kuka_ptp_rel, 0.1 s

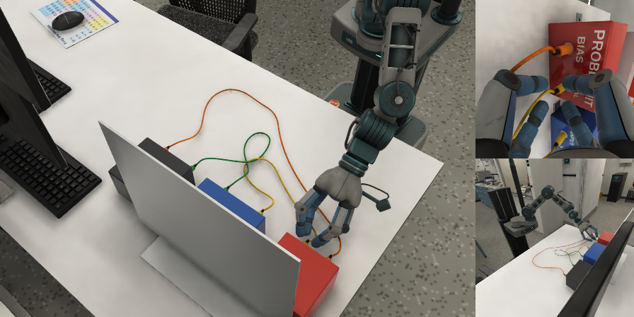R joints -29 -5 44 94 24 -5 68, 777 304 50, 79 4 -61, 47 -68 56, 33, tips 0 -26 158, 26 0 158, 0 26 158, -26 0 157. Torso joints 539. Camera 1213 536 994, -41 -42 -81, -68 73 -4

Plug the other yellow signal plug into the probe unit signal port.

PTP_REL {A1 -0.18, A2 -0.13, A3 -1.81, A4 1.78, A5 0.24, A6 0.08, A7 0.21}
GRIP(46.0)
SET_thumb({thumb_x 0.0, thumb_y -11.5, thumb_z 0.0})
SET_index({index_x 11.7, index_y 0.0, index_z 0.4})
SET_middle({middle_x 0.0, middle_y 11.2, middle_z 0.0})
SET_ring({ring_x -11.9, ring_y 0.0, ring_z 0.0})
